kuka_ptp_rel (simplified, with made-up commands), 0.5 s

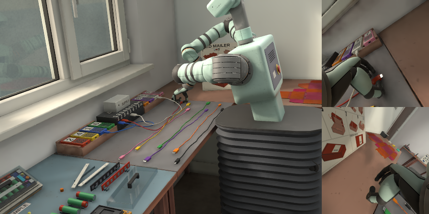R joints 115 84 -113 116 -108 123 -4, 376 -362 100, 4 -17 -98, -98 -18 0, 9, tips 15 24 90, 14 55 91, 6 36 62. L joints 100 -8 -85 58 -162 95 -95, 499 -225 -3, 3 -17 -99, -96 -26 2, 14, tips 14 -21 91, 14 -58 91, 6 -37 62. Torso joints 158. Base. Camera -239 1489 573, 43 -85 -30, -90 -42 -8

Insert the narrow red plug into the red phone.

R: PTP_REL {A1 0.05, A2 0.06, A3 0.02, A4 0.14, A5 0.00, A6 0.02, A7 0.10}
L: PTP_REL {A1 1.38, A2 6.96, A3 -3.62, A4 10.70, A5 4.65, A6 -6.14, A7 1.32}
L: GRIP(0.0)
L: SET_thumb({thumb_x 2.9, thumb_y -25.8, thumb_z -14.0})
L: SET_index({index_x 5.5, index_y 24.9, index_z -14.6})
L: SET_middle({middle_x 0.0, middle_y 0.0, middle_z -2.6})
